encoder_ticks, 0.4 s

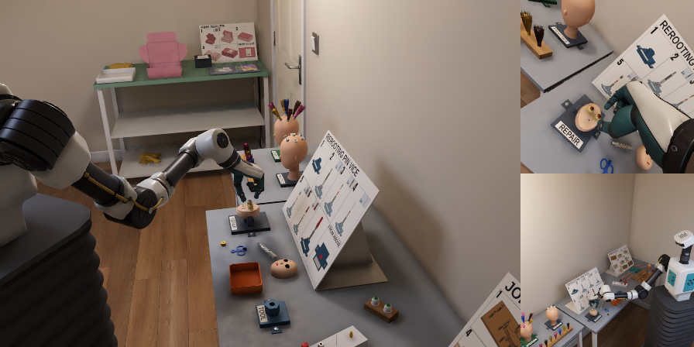R joints 36 -5 64 -29 -72 43, 621 -252 107, 0 0 -100, 77 -64 0, 14, tips 15 26 125, 15 67 125, 6 43 74, -10 40 66, -21 39 60. Torso joints 414. Base. Camera -492 -878 778, 80 42 -42, 45 -89 -4
2458,1992,2778,1717,1226,2541,14,15,26,125,15,67,125,6,43,74,-10,40,66,-21,39,60,414,0,0,2048

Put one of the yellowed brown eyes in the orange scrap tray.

2455,1993,2766,1716,1242,2547,13,15,27,125,15,66,126,6,43,74,-10,40,67,-21,40,59,414,0,0,2048
